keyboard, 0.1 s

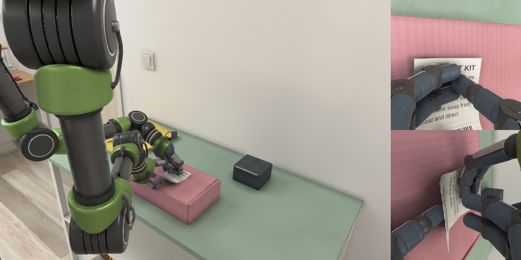R -96 634 908, 53 56 64, 35 -83 43, 16, tips 0 -19 145, 12 14 146, -12 14 146. L -48 652 958, 51 86 -4, 64 -40 -66, 0, tips 0 5 145, 12 -4 146, -12 -2 143. Base. Camera 1553, 1 45 89, 100 -2 0

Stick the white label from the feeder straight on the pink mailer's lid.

R> a1 s1 z3 L> d1 w1
